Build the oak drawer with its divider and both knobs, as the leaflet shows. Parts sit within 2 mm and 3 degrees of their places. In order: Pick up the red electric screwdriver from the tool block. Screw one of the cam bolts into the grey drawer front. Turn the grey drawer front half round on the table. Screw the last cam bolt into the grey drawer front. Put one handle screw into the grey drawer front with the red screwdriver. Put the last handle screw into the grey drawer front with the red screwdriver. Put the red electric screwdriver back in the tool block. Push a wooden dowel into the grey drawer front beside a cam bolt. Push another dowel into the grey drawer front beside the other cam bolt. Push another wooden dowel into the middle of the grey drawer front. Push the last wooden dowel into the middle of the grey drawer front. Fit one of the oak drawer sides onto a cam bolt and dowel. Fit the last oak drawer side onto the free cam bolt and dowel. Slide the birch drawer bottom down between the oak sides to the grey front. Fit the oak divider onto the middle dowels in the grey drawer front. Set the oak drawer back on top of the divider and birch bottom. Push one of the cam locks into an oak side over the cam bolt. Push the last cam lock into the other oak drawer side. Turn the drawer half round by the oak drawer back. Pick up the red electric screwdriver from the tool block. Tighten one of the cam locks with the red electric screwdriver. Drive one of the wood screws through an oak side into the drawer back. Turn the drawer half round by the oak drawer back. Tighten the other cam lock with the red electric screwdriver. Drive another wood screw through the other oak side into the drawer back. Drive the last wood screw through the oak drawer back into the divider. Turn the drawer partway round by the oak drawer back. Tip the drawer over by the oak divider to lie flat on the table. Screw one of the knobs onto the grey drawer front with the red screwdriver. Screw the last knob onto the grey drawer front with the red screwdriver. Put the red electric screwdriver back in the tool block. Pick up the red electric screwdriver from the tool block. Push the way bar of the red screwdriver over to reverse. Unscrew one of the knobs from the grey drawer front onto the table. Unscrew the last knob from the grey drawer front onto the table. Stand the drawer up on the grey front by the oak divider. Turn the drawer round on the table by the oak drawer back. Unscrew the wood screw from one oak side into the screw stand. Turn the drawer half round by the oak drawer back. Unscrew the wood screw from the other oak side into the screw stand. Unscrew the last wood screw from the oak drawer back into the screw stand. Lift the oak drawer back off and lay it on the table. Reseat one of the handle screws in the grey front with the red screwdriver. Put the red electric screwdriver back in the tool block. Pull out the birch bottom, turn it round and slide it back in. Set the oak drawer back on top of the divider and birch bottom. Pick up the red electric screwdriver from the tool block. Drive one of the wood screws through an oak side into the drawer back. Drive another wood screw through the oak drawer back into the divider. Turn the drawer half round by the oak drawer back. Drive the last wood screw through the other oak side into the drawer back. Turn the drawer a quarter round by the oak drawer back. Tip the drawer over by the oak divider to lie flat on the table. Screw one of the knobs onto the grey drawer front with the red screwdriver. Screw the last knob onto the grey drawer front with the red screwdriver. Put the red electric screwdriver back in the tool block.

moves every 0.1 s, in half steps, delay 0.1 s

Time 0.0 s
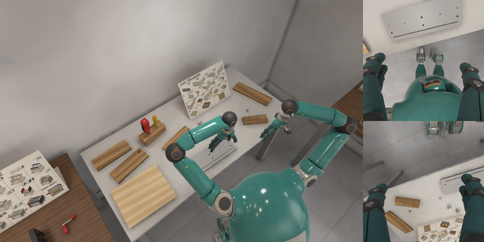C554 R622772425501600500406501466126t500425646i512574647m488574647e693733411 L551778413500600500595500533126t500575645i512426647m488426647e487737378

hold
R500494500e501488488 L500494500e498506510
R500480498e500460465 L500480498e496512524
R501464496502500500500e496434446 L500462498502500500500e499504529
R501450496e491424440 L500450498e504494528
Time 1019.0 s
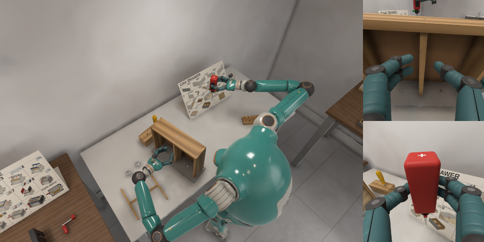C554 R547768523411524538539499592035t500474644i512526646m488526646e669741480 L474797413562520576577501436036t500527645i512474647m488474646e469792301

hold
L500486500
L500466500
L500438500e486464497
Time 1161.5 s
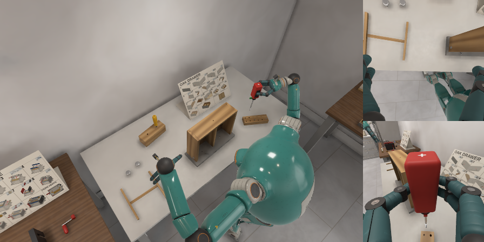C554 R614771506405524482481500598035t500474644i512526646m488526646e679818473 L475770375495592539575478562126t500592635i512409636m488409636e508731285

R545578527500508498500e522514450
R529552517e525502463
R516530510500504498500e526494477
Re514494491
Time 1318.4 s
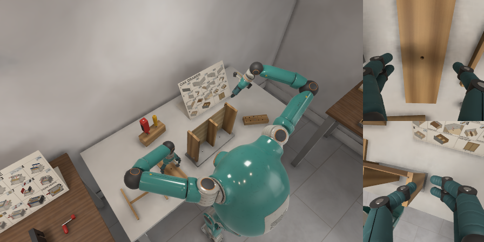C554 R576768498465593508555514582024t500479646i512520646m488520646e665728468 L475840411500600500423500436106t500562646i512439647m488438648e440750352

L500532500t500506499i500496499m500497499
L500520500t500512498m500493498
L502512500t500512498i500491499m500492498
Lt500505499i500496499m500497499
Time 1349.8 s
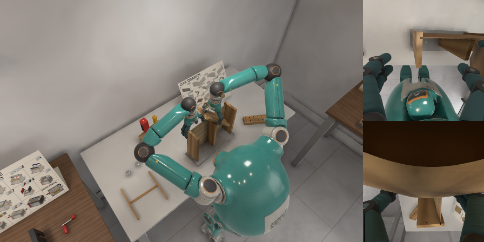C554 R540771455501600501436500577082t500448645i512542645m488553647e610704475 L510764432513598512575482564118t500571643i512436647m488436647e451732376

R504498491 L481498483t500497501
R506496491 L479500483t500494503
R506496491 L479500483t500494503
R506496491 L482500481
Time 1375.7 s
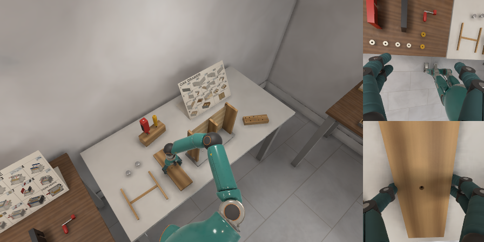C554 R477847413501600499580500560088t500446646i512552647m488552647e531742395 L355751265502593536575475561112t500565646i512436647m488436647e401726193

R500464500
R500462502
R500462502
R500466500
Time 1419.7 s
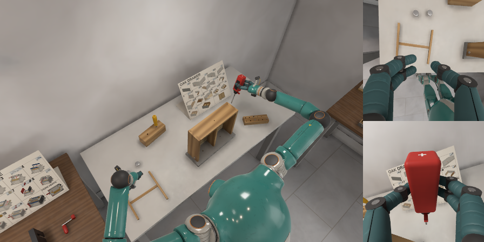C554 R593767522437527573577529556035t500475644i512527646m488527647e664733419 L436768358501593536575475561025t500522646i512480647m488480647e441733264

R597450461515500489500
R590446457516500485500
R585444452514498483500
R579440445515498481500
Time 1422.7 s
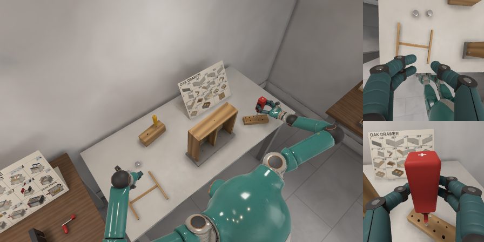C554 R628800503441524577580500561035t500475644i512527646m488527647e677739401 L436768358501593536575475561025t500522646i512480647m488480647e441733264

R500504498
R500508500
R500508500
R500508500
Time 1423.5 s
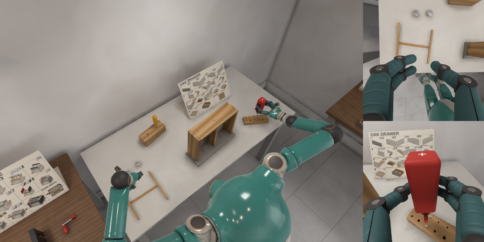C554 R628801503441523577579500561035t500475644i512527646m488527647e676740403 L436768357501593536575475561025t500522646i512480647m488480647e441733264

R502508500
hold
R502504499
R502498499
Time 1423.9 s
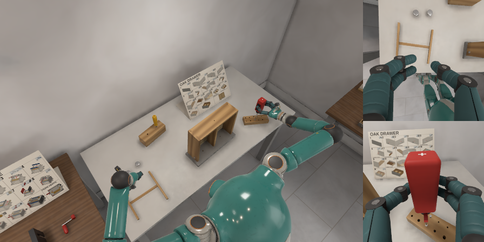C554 R628801503441523577579500561035t500475644i512527646m488527646e676740403 L436768357501593536575475561025t500522646i512480647m488480647e441733264

R502484500e499488494
R502466500e501482488
R498452500
R496446499
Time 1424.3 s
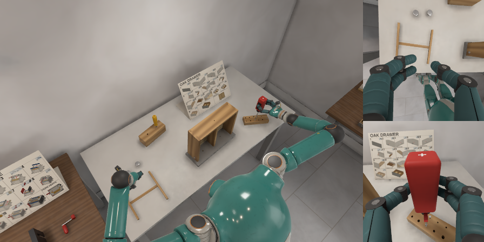C554 R628797503441524577580500560035t500475644i512527646m488527647e676738401 L436768358501593536575475561025t500522646i512480647m488480647e441733264

R498456500
R500470500
R500484500
R500492500
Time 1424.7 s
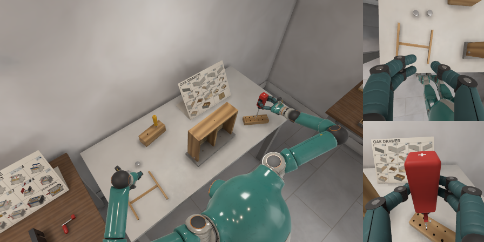C554 R628789503441524577580500561035t500475644i512527646m488527647e677734397 L436768358501593536575475561025t500522646i512480647m488480647e441733264

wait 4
Lm500499500
Lt500512503i500488503m500488503
Lt500540502i500463502m500460502
Lt500563491i500438493m500442495
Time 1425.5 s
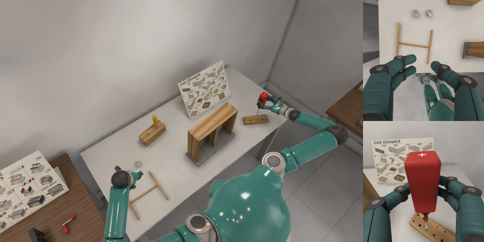C554 R628788503441524577580500561035t500475644i512527646m488527647e677734397 L436768358501593536575475561029t500524646i512478647m488477647e441733264

Lt500563481i500434482m500435481
Lt500543479i500457483m500454480
Lt500523484i500474484m500472483
hold
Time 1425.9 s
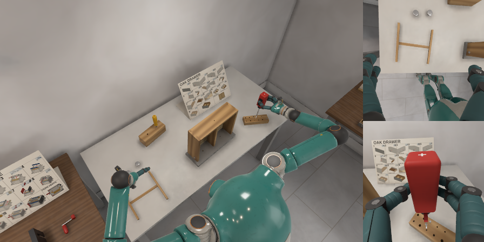C554 R628788503441524577580500561035t500475644i512527646m488527647e677734397 L436768358501593536575475561126t500592634i512409637m488410637e441733264

Lm500495496
Rt500540479i500462482m500462481
hold
hold
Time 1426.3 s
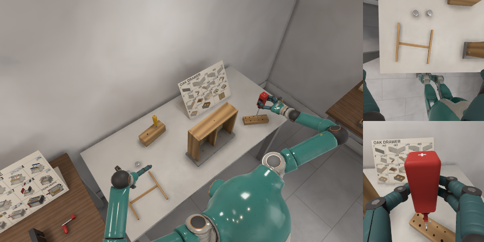C554 R628788503441524577580500561035t500475644i512526646m488526646e677734397 L436768358501593536575475561126t500602626i512398629m488398629e441733264

B503497500
B508490500
B513483500
B518477500
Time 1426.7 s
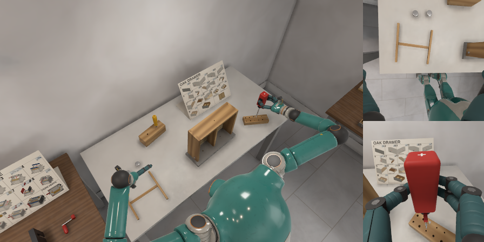C554 R628788504441524577580499561035t500474645i512526646m488526646e677734399 L437768359501593536575475561126t500602626i512398629m488398629e442733266

B522472500
B525468501
B527466501
B527466500
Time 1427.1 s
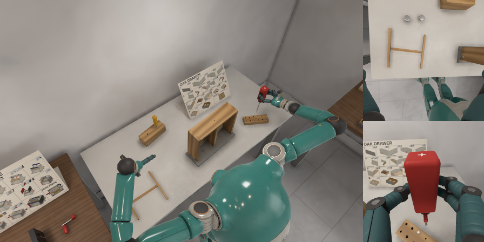C554 R632788519441524577580500561035t500474645i512526646m488526646e681734413 L441768373501593536575475561126t500602626i512398629m488398629e445733280

B525467500
B523470500
B520474500
B516480500
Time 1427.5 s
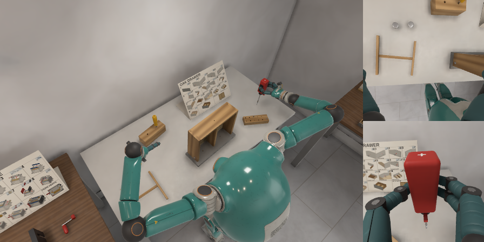C554 R636789535441524577579500561035t500474645i512526646m488526646e686734431 L445768390501593536575476561126t500602626i512398629m488398629e450733298

B511486501
B506493500
hold
hold
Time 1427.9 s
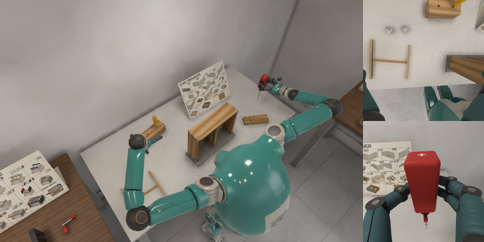C554 R638789546441524577579500561035t500474645i512526646m488526646e688734439 L447768400501593536575476561126t500602626i512398629m488398629e452733306

hold
hold
hold
hold
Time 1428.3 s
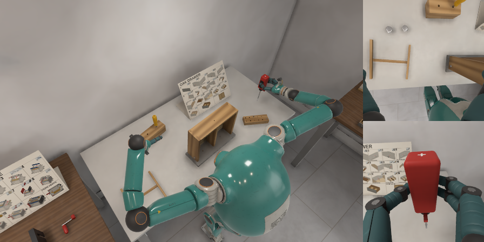C554 R638788545441524577579500561035t500474645i512526646m488526646e688734439 L447768399501593536575475561126t500602626i512398629m488398629e452733306

hold
R501500506496506501500 L513500505498500500500t500495505i500506504m500506504
R502504517487512503500 L529502515t500490509
R504508534476520505500 L554504531494500499500t500495504i500506503m500506503
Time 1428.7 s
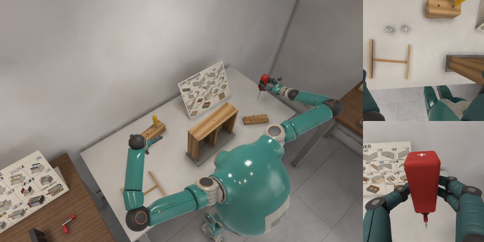C554 R638789545442525578581501559035t500474645i512526646m488526646e688734439 L448768399501593536575476561126t500601626i512399629m488399630e452733307

R507510547468530507500 L575506540492502498500t500494505i500505503m500505503
R504510544465532508500 L578506543492502498500i500505503m500505503
R503508531469528509500 L569504537492500498500t500493505
R504508526471528510500 L564504533493500496500t500499501
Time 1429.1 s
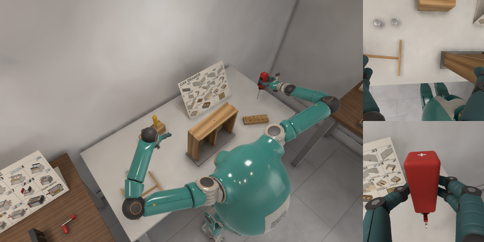C554 R640791554456539580590516542035t500474645i512526646m488526646e685733444 L462769407502595531575478562126t500593634i512406634m488407634e445737319

R504506519471526510500e470470530 L564506533495502497500e487504575
R499508514471526510500e468466530 L566506534494502499500
R496510509469526509500e478482526 L566504536492500498500
R489506504464530512500e487498520 L577508541491500496500
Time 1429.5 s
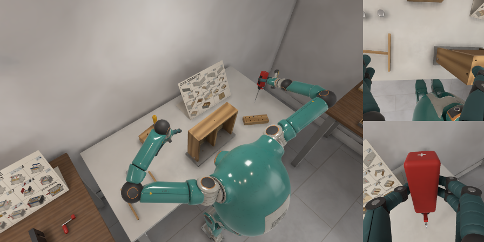C554 R641794558468554578594529518035t500474645i512526646m488526646e680728450 L477770414504596526576480562126t500592635i512408635m488409635e442739336

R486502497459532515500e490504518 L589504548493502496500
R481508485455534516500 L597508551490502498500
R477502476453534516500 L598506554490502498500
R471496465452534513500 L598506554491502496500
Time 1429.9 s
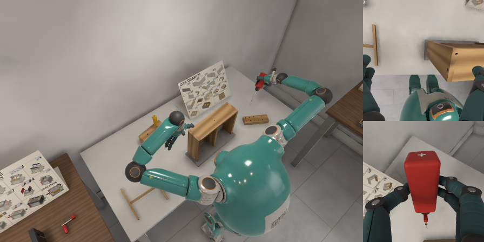C554 R638796557478573565591540486035t500474645i512526646m488526646e677728454 L495771424506598519576483563126t500592635i512408635m488409635e444739360

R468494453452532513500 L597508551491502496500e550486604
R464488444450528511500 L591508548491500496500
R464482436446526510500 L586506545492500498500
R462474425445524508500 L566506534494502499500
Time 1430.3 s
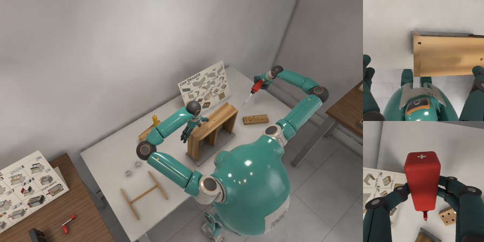C554 R631796547482590540579537451035t500474645i512526646m488526646e675730459 L516773435508599511576487564126t500592635i512408635m488409636e454736384

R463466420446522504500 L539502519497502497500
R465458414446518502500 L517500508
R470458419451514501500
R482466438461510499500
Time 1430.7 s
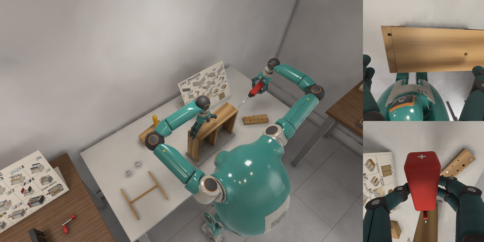C554 R623789529482598504568516428035t500474645i512526646m488526646e672732463 L526774440509599507576488564126t500592635i512408635m488409636e462736393

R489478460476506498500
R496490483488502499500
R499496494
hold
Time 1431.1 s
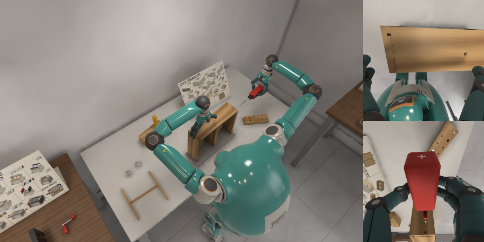C554 R620784519482597486564501423035t500474645i512526646m488526646e671733466 L526774440509599508576488564126t500592635i512408635m488409636e462736393

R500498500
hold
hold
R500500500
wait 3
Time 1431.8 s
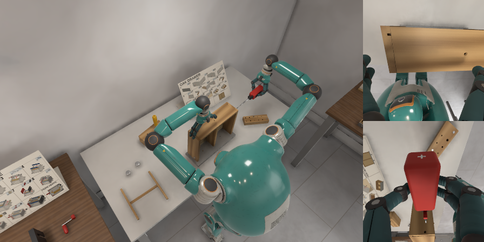C554 R620784519482597485565500424035t500474645i512526646m488526646e671733466 L526774440509599508576488564126t500592635i512408635m488409636e462736393

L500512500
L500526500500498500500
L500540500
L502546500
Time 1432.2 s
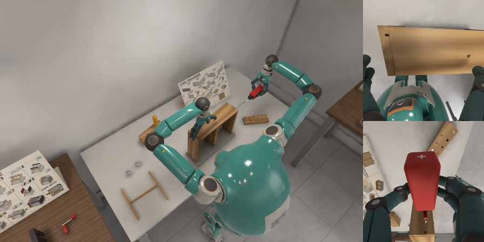C554 R620784519482597485565500424035t500474645i512526646m488526646e671733466 L526777440509599508576488564126t500592635i512408635m488409636e461737393

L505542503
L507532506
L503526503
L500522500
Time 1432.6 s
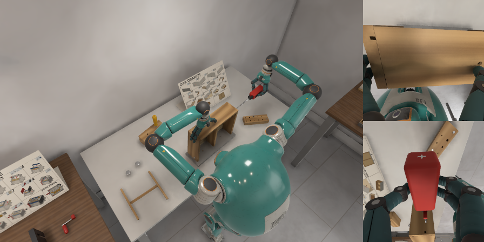C554 R620784519482597485565500424035t500474645i512526646m488526646e671733466 L527785441510599508576487564126t500594634i512408635m488409636e461742394

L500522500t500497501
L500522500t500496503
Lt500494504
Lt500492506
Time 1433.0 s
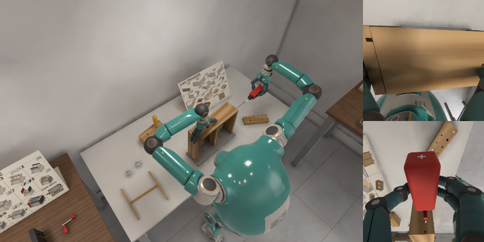C554 R620784519482597485565500424035t500474645i512526646m488526646e671733466 L527787441512599511575484564126t500597630i512408635m488409636e459744393

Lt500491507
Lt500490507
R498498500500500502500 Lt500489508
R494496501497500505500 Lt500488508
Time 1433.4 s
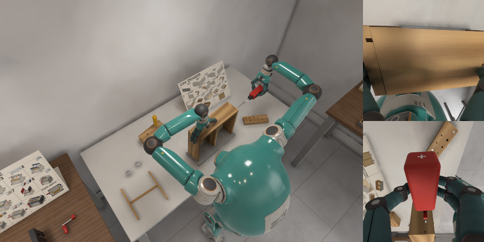C554 R620784519482597485565500424035t500474645i512526646m488526646e671733466 L527787441513599511575483564126t500597630i512408635m488409636e459744393

R488494499492498508500 Lt500487509
R484494498492498508500 Lt500486509
R484494498492498508500 Lt500485510
Lt500484510
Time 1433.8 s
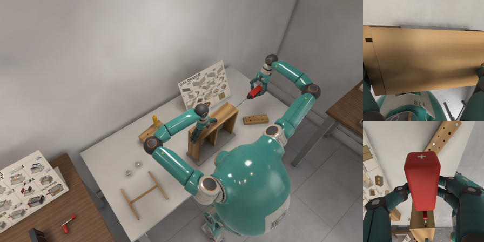C554 R617784518478596481565500424035t500474645i512526646m488526646e670734467 L527787441513598512575483564126t500596631i512408635m488409636e459744393

Lt500484510
Lt500483510
Lt500483511
R498498501 Lt500482511
R494498499 Lt500482511
R493498494 Lt500482510
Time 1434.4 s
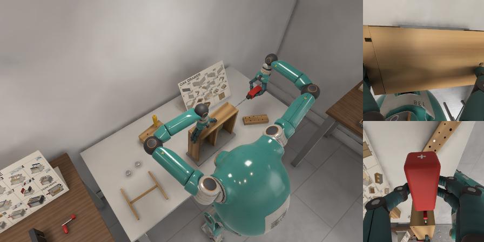C554 R616783518476595479566500425035t500474645i512526646m488526646e669735468 L528787441513598512575482564126t500594633i512408635m488409636e459744393

R495498495 Lt500482510
Lt500481510
L497518497
Lt500481511
Lt500481511
R496498499 Li500501501
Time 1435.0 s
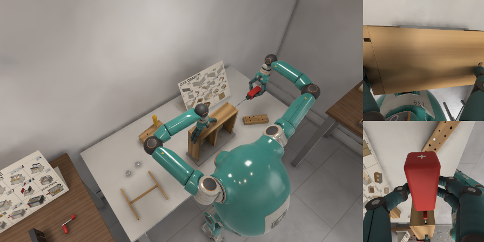C554 R615783517476595479566500425035t500474645i512526646m488526646e670734467 L528787441514598512575482564126t500593634i512408635m488409635e459744393

R495498497 Lt500480511
R491498496
R491498494
R491498494 Li500502500m500501500
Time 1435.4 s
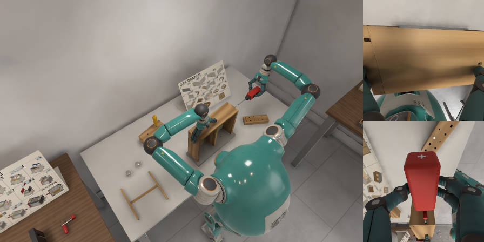C554 R614783516476595479566500425035t500474645i512526646m488526646e670734467 L528786441514598512575481564126t500593634i512408635m488409635e459744392

R491498494 Lt500480510
R491498494 Li500502500
R491498494 Li500501501
R491498494
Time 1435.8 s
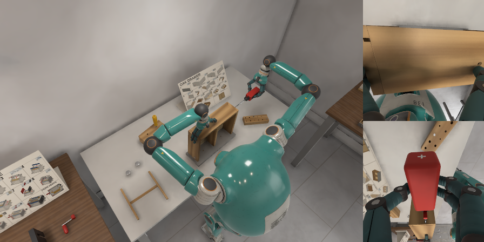C554 R612783514476595479566500425035t500474645i512526646m488526646e670734467 L528786441514598512575481564126t500592634i512410635m488409635e459744392

R491498494 Lt500480510
R491498496 Lm500501501
R500498502 L500500502500500500500
Lt500480510
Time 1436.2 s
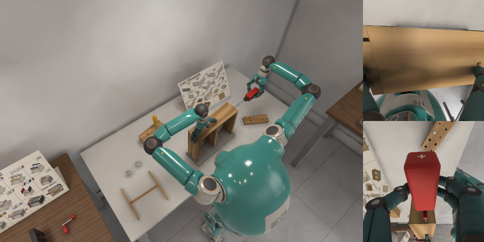C554 R611783513476595479565500424035t500474645i512526646m488526646e670734467 L528786441514598513575481563126t500591635i512408635m488408635e459744392

R500498500
Lt500490505
Lt500492504i500503502m500502502
Lt500494503
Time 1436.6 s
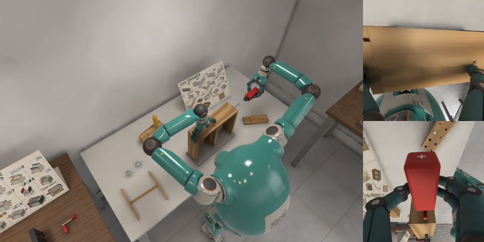C554 R611783514476595479566500424035t500474645i512526646m488526646e670734467 L528785442516598515575478563126t500583639i512408635m488408635e458745391

L499510498t500496502
R496500499 Lt500498502i500503502m500503502
R493500494 Lt500499501
R488498491 Lt500499501
R486498489 Lt500501500
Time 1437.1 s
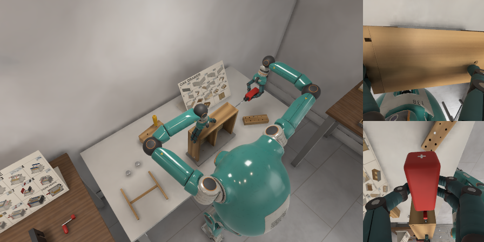C554 R611784513476595479565500424035t500474645i512526646m488526646e670734467 L528785442515598514575479563126t500586638i512409636m488409636e458744391

R484498488 Lt500501500
R482498488 Lt500501499
R482498488 Lt500500499m500504503
R484498488 Lt500500499m500506503
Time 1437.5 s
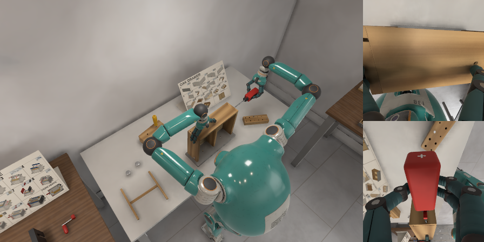C554 R610783513476595480565500424035t500474645i512526646m488526646e670734467 L527786441515598514575480563126t500589637i512407634m488407634e458744391

R484498488t500543475i500465485m500464485 Li500505504m500507504
R483498486497498503500 Lt500501500i500506504m500508504
R483498486 Li500507505m500507504
R483500486 Li500509506m500508505
